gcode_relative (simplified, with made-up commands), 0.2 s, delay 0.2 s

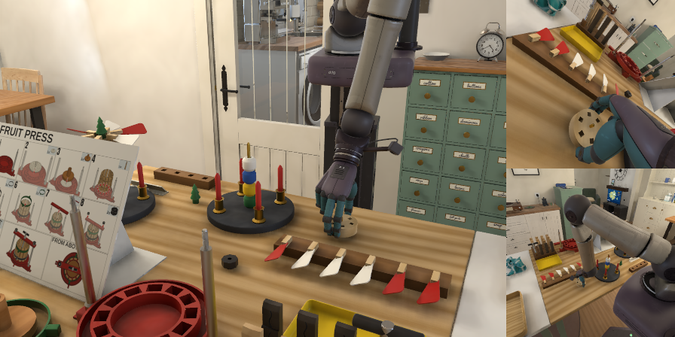R 484 55 28, -1 0 -100, 97 -23 -1, 66, tips 15 7 125, 24 88 125, 6 87 125, -10 40 65, -21 39 58. Base. Camera 1442 183 537, -88 -31 -36, -32 95 -3

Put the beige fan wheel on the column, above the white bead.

G91 G1 X0.2 Y-1.0 Z22.2 A0.0 B0.0 C0.0 S48.9
M100 (index) 0.0 -1.8 -0.5
M100 (middle) 0.0 -1.9 -0.6
M100 (ring) 0.0 0.0 -1.3
M100 (little) -0.2 0.1 -1.0
